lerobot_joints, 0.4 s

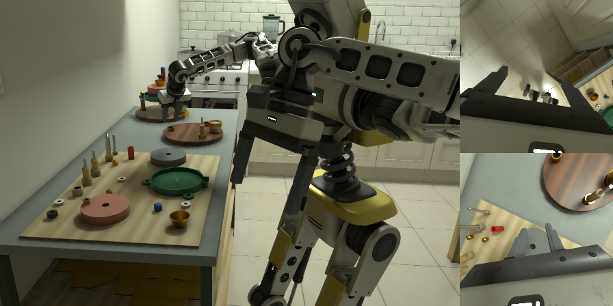R joints 65 114 -81 110 -113 71 88, 243 -634 157, 5 -44 -90, -99 -11 1, 37. L joints 130 67 -107 123 97 -91 -114, 396 281 311, 30 6 -95, 21 -98 0, 110. Torso joints 445. Base. Camera 676 720 575, -42 -83 -37, -89 45 2
{"right_j1.pos": 65.2, "right_j2.pos": 113.7, "right_j3.pos": -81.3, "right_j4.pos": 109.5, "right_j5.pos": -112.9, "right_j6.pos": 70.8, "right_j7.pos": 88.0, "right_grip.pos": 33, "left_j1.pos": 129.8, "left_j2.pos": 67.3, "left_j3.pos": -107.2, "left_j4.pos": 122.8, "left_j5.pos": 96.8, "left_j6.pos": -91.4, "left_j7.pos": -114.4, "left_grip.pos": 100, "t1.pos": 445.3, "forward.pos": 0.0, "left.pos": 0.0, "turn_left.pos": 0.0}

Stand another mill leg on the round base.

{"right_j1.pos": 63.7, "right_j2.pos": 96.7, "right_j3.pos": -74.4, "right_j4.pos": 106.8, "right_j5.pos": -119.6, "right_j6.pos": 81.8, "right_j7.pos": 97.2, "right_grip.pos": 33, "left_j1.pos": 129.7, "left_j2.pos": 67.3, "left_j3.pos": -107.2, "left_j4.pos": 122.8, "left_j5.pos": 96.8, "left_j6.pos": -91.3, "left_j7.pos": -114.4, "left_grip.pos": 100, "t1.pos": 445.3, "forward.pos": 0.0, "left.pos": 0.0, "turn_left.pos": 0.0}
